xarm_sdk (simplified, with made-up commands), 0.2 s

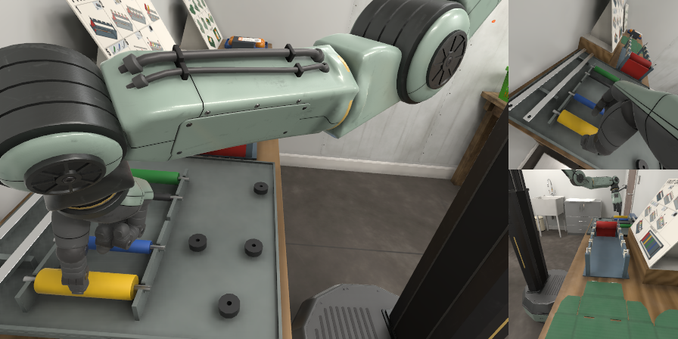R 663 253 941, 20 14 -97, -1 -99 -14, 29, tips 19 23 149, 20 89 150, 8 52 90, -14 48 79. Base. Camera 485 516 1268, -4 -83 -55, -100 0 8
arm.set_servo_cartesian([663.2, 252.8, 941.1, -171.6, -11.2, -2.0])
arm.set_gripper_position(212)
arm.move_thumb(19.3, 23.1, 148.6)
arm.move_index(19.8, 89.4, 149.7)
arm.move_middle(8.2, 52.4, 89.8)
arm.move_ring(-13.5, 48.5, 79.4)
base.move(0.0, 0.0, 0.0)

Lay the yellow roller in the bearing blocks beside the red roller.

arm.set_servo_cartesian([667.1, 262.6, 939.4, -171.2, -11.4, -1.7])
arm.set_gripper_position(215)
arm.move_thumb(19.7, 22.8, 148.7)
arm.move_index(19.8, 89.3, 149.7)
arm.move_middle(8.2, 52.5, 89.3)
arm.move_ring(-13.6, 48.1, 78.7)
